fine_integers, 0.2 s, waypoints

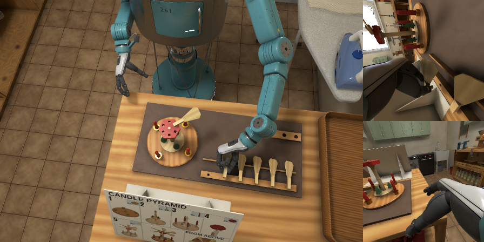R 367 -168 86, 46 59 -66, 81 -58 4, 96, tips 15 -12 123, 21 106 124, 4 106 125. L 705 214 80, 77 -4 -64, 9 100 5, 1, tips 15 -34 125, 16 -56 126, 6 -44 69. Base. Camera 852 85 1034, -33 -5 -94, -7 100 -3
36726,-16770,8569,-22902,-11984,-10682,9600,1502,-1200,12308,2122,10562,12425,404,10632,12533,70451,21405,8005,1233,22600,57,63,1476,-3424,12453,1593,-5619,12591,595,-4353,6853,0,0,0

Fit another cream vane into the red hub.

36721,-16768,8561,-22906,-11986,-10679,9600,1500,-1198,12309,2123,10560,12426,402,10630,12534,69327,19869,11304,892,22624,97,5,1578,-4136,12339,1695,-4802,12376,595,-4353,6553,-5,1,0
